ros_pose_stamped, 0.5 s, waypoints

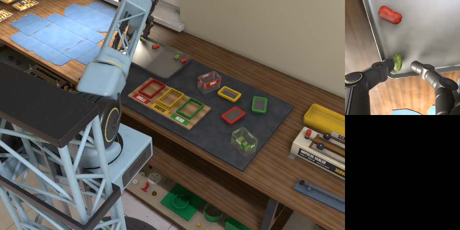R 866 414 46, 1 -1 -100, -95 32 -1, 31, tips 0 -28 176, 30 124 157, 0 26 178, -30 124 157. Base. Camera -445 -563 1119, 61 37 -70, 52 -86 0
pose: {position: {x: 0.8663, y: 0.4137, z: 0.0465}, orientation: {x: -0.582, y: 0.813, z: -0.008, w: 0.002}}
gripper: {position: 0.0308}
thumb: {thumb_x: 0.0000, thumb_y: -0.0281, thumb_z: 0.1761}
index: {index_x: 0.0303, index_y: 0.1245, index_z: 0.1569}
middle: {middle_x: 0.0000, middle_y: 0.0260, middle_z: 0.1780}
ring: {ring_x: -0.0303, ring_y: 0.1244, ring_z: 0.1569}
base: {forward: 0.0000, left: 0.0000, turn_left: 0.000}

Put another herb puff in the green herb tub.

pose: {position: {x: 0.8597, y: 0.4168, z: 0.0368}, orientation: {x: -0.582, y: 0.813, z: -0.008, w: 0.003}}
gripper: {position: 0.0306}
thumb: {thumb_x: 0.0000, thumb_y: -0.0287, thumb_z: 0.1760}
index: {index_x: 0.0303, index_y: 0.1246, index_z: 0.1568}
middle: {middle_x: 0.0000, middle_y: 0.0261, middle_z: 0.1780}
ring: {ring_x: -0.0303, ring_y: 0.1240, ring_z: 0.1571}
base: {forward: 0.0001, left: 0.0000, turn_left: 0.000}
